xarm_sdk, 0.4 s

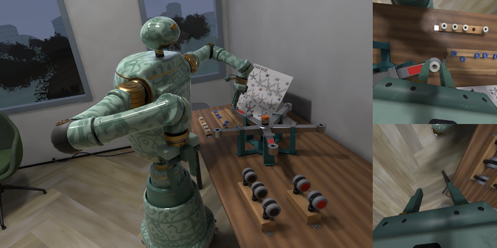R 370 -442 300, 0 0 -100, 42 91 0, 63. L 278 399 200, -30 -14 -94, -42 91 0, 25. Base. Camera 684 -954 737, -44 80 -41, 90 42 -13
right.set_servo_cartesian([370.3, -441.6, 299.7, 179.9, -0.1, 155.2])
right.set_gripper_position(483)
left.set_servo_cartesian([278.2, 398.5, 199.6, -179.8, -19.3, -155.2])
left.set_gripper_position(190)
base.move(0.0, 0.0, 0.0)

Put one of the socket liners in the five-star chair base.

right.set_servo_cartesian([370.3, -441.7, 299.6, 179.9, -0.1, 155.2])
left.set_servo_cartesian([278.8, 398.6, 188.5, -179.8, -19.2, -155.2])
left.set_gripper_position(0)
